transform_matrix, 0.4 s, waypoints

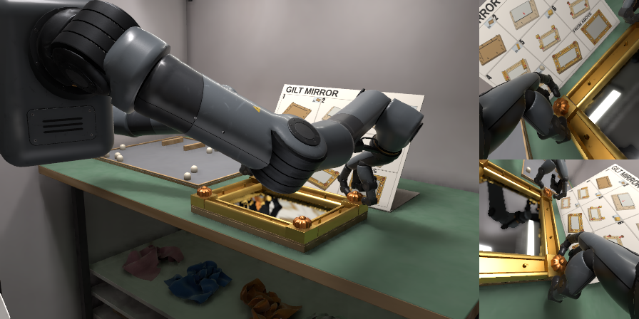R 659 -171 45, 0 0 -100, 30 95 0, 25, tips 17 18 108, 27 75 109, 6 43 75, -13 40 66. L 586 106 50, 0 -1 -100, -100 0 0, 26, tips 17 -17 108, 27 -75 109, 6 -44 74, -13 -40 66. Base. Camera -112 -860 393, 53 81 -25, 84 -55 1
right matrix: -0.955 0.297 -0.003 0.659 0.297 0.955 0.002 -0.171 0.004 0.001 -1.000 0.045; gripper: 0.025; thumb: 0.017 0.018 0.108; index: 0.027 0.075 0.109; middle: 0.006 0.043 0.075; ring: -0.013 0.040 0.066
left matrix: 0.003 -1.000 0.001 0.586 -1.000 -0.003 -0.008 0.106 0.008 -0.001 -1.000 0.050; gripper: 0.026; thumb: 0.017 -0.017 0.108; index: 0.027 -0.075 0.109; middle: 0.006 -0.044 0.074; ring: -0.013 -0.040 0.066
base: 0.000 0.000 0.000

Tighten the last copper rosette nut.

right matrix: -1.000 0.021 -0.007 0.660 0.021 1.000 0.018 -0.167 0.008 0.017 -1.000 0.045; thumb: 0.017 0.017 0.107; index: 0.026 0.075 0.109; middle: 0.006 0.044 0.075
left matrix: 0.281 -0.960 0.008 0.585 -0.960 -0.281 0.001 0.106 0.002 -0.008 -1.000 0.049; thumb: 0.017 -0.017 0.107; index: 0.026 -0.075 0.109; middle: 0.006 -0.044 0.075
